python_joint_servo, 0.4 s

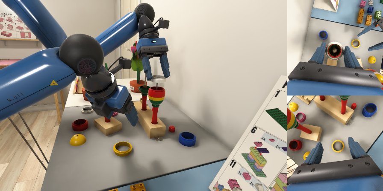R joints 1 -13 129 25 -91 139, 423 -125 121, 39 42 -82, 73 -68 0, 75. L joints -19 29 97 29 -108 123, 562 -54 224, 8 -51 -86, -100 -4 -7, 54. Torso joints 694. Base. Camera 347 -536 339, 31 89 -34, 95 -31 4
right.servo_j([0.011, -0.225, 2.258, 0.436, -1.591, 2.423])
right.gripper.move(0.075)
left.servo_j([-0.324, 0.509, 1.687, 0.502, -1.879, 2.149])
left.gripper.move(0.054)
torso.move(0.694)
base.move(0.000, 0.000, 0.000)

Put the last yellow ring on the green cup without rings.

left.servo_j([-0.326, 0.484, 1.667, 0.495, -1.839, 2.128])
left.gripper.move(0.044)
